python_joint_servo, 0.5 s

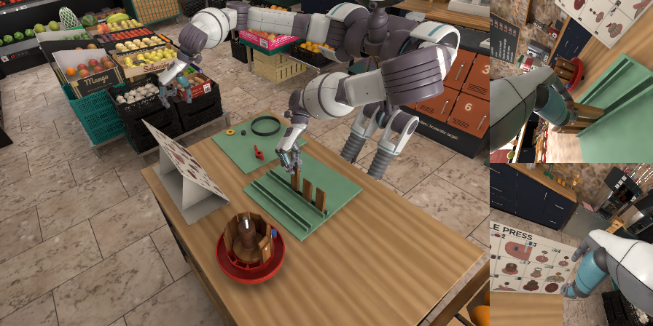R joints 127 55 -93 96 66 -79 62, 824 -347 1202, 0 0 -100, 94 -35 0, 43, tips 21 14 154, 21 101 155, 8 54 93. L joints 135 23 -126 128 58 -95 106, 595 101 1009, 3 47 -88, -99 -12 -10, 0, tips 21 -42 153, 24 -70 155, 9 -54 84. Torso joints 484. Base. Camera 1136 698 1806, -36 -64 -68, -82 56 -10
right.servo_j([2.208, 0.963, -1.629, 1.667, 1.154, -1.386, 1.086])
right.gripper.move(0.043)
right.move_thumb(0.021, 0.014, 0.154)
right.move_index(0.021, 0.101, 0.155)
right.move_middle(0.008, 0.054, 0.093)
left.servo_j([2.360, 0.399, -2.201, 2.230, 1.009, -1.661, 1.846])
left.gripper.move(0.000)
left.move_thumb(0.021, -0.042, 0.153)
left.move_index(0.024, -0.070, 0.155)
left.move_middle(0.009, -0.054, 0.084)
torso.move(0.484)
base.move(0.000, 0.000, 0.000)

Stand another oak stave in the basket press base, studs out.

right.servo_j([2.204, 0.961, -1.631, 1.667, 1.152, -1.384, 1.088])
right.move_index(0.022, 0.101, 0.155)
left.servo_j([2.587, 0.559, -2.111, 2.325, 1.034, -1.512, 1.494])
left.move_thumb(0.023, -0.056, 0.148)
left.move_index(0.027, -0.056, 0.150)
left.move_middle(0.009, -0.055, 0.079)
torso.move(0.486)
